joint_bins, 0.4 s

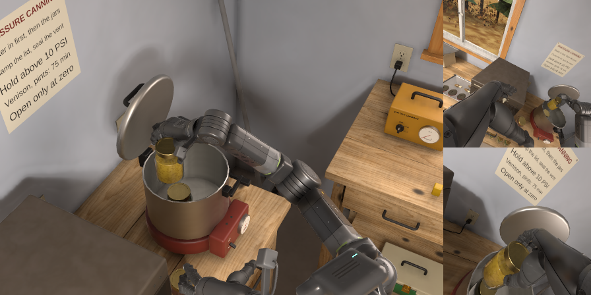R joints 92 37 -43 77 44 -92 30, 636 -299 406, 26 -4 -96, 95 -16 26, 74, tips 15 4 125, 21 93 125, 4 93 125, -12 88 122, -27 89 109. L joints 151 40 -62 106 106 -101 134, 258 94 640, 38 -76 -53, -85 -51 11, 96, tips 15 12 123, 21 -106 124, 4 -106 125, -13 -107 122, -28 -104 102. Torso joints 336. Camera -27 589 1518, 35 -62 -71, -88 -48 -1

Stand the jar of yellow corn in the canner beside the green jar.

131 148 129 100 133 145 104 158 128 128 128 128 128 128 128 128 128 128 128 128 128 128 128 128 128 128 127 128 128 127 255 128 128 128 128 128 128 128 128 128 128 128 128 128 128 128 127
